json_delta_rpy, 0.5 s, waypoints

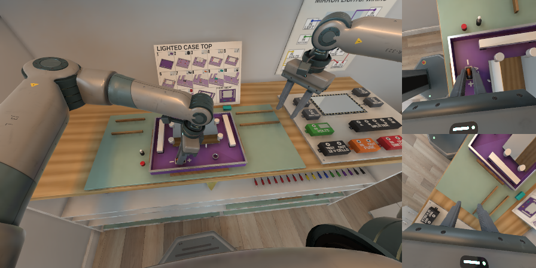R 518 -397 171, 0 0 -100, 89 46 0, 50. L 457 19 34, 1 31 -95, 100 -5 0, 19. Base. Camera 131 -14 573, 63 -10 -77, -15 -99 0

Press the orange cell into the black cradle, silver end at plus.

{"right": {"position": {"x": -0.2, "y": 0.2, "z": 0.6}}, "left": {"position": {"x": -0.5, "y": 4.9, "z": 14.6}, "rotation": {"roll": -0.1, "pitch": 0.1, "yaw": 0.0}}, "base": {"forward": 0.0, "left": -0.2, "turn_left": 0.0}}
